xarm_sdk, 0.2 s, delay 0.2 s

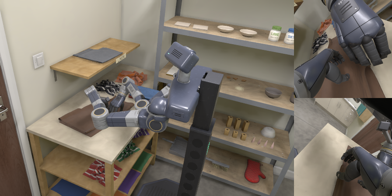R 455 -49 867, 1 11 -99, 15 98 11, 45, tips 15 17 125, 21 76 125, 4 77 125, -13 78 122, -27 79 109. L 568 -47 856, 0 3 -100, -2 100 3, 45, tips 15 -17 124, 21 -77 125, 4 -77 126, -13 -77 121, -28 -80 110. Base. Camera -223 1182 1837, 31 -81 -50, -91 -40 7
right.set_servo_cartesian([455.2, -49.1, 866.7, 173.8, -0.2, 171.2])
right.set_gripper_position(395)
right.move_thumb(15.0, 17.0, 124.6)
right.move_index(20.9, 76.5, 125.2)
right.move_middle(4.1, 76.8, 125.4)
right.move_ring(-12.7, 77.5, 122.0)
right.move_little(-27.5, 79.4, 109.2)
left.set_servo_cartesian([567.6, -46.9, 855.6, 178.4, -0.2, -179.0])
left.set_gripper_position(400)
left.move_thumb(15.1, -16.7, 124.5)
left.move_index(20.7, -77.0, 125.1)
left.move_middle(4.0, -76.6, 125.7)
left.move_ring(-12.7, -77.4, 121.4)
left.move_little(-27.5, -79.7, 109.5)
base.move(0.0, 0.0, 0.0)

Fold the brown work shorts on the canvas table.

right.set_servo_cartesian([455.2, -47.9, 866.7, 173.9, -0.2, 171.2])
right.set_gripper_position(397)
right.move_thumb(15.2, 16.3, 124.7)
right.move_index(20.8, 77.2, 125.6)
right.move_middle(4.1, 76.8, 124.9)
right.move_ring(-12.7, 78.0, 121.9)
right.move_little(-27.4, 80.0, 109.3)
left.set_servo_cartesian([567.5, -45.7, 855.7, 178.5, -0.2, -179.0])
left.set_gripper_position(401)
left.move_thumb(15.2, -16.3, 124.5)
left.move_index(20.7, -77.1, 125.0)
left.move_middle(4.0, -76.6, 125.9)
left.move_ring(-12.7, -77.2, 121.3)
left.move_little(-27.5, -79.6, 109.5)
base.move(1.1, -39.6, 0.0)
